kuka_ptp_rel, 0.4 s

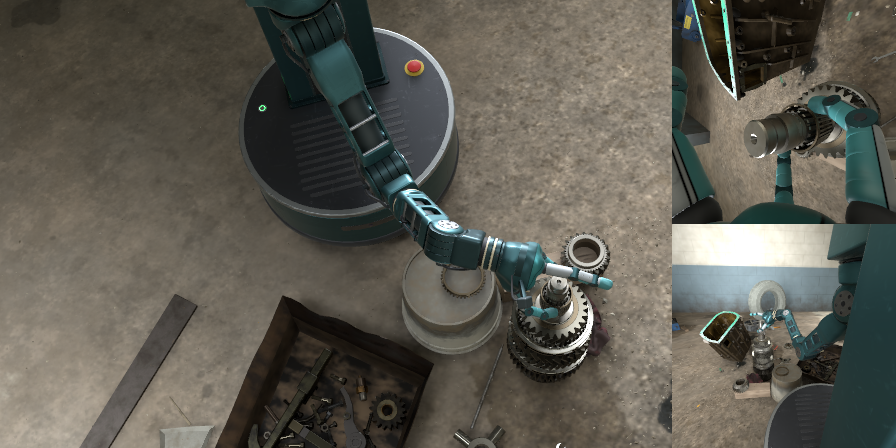R joints -18 34 90 56 -56 136, 622 326 452, 36 63 -69, -32 -61 -72, 108, tips 0 -108 139, 35 20 154, -34 20 154. Torso joints 68. Camera 1080 77 1909, -43 -8 -90, 19 97 -18

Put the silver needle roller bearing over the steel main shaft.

PTP_REL {A1 -0.05, A2 -0.74, A3 -0.89, A4 0.89, A5 0.94, A6 -1.62}
GRIP(93.1)
